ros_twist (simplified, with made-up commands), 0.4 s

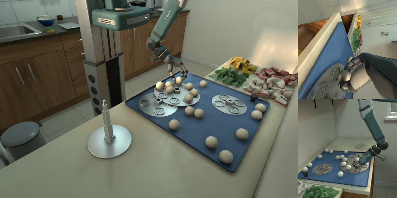R 430 22 47, 51 -45 -74, 66 75 0, 33, tips 15 23 124, 22 71 125, 4 70 125. Base. Camera 701 -770 494, -40 70 -59, 85 52 3

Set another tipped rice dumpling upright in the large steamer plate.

twist: {linear: {x: 0.000, y: 0.003, z: -0.028}, angular: {x: -0.08, y: -0.07, z: 0.05}}
gripper: {position: 0.030}
thumb: {thumb_x: 0.000, thumb_y: -0.005, thumb_z: 0.001}
index: {index_x: 0.000, index_y: 0.003, index_z: 0.001}
middle: {middle_x: 0.000, middle_y: 0.000, middle_z: 0.000}
cmd_vel: {linear: {x: 0.000, y: 0.000}, angular: {z: 0.000}}
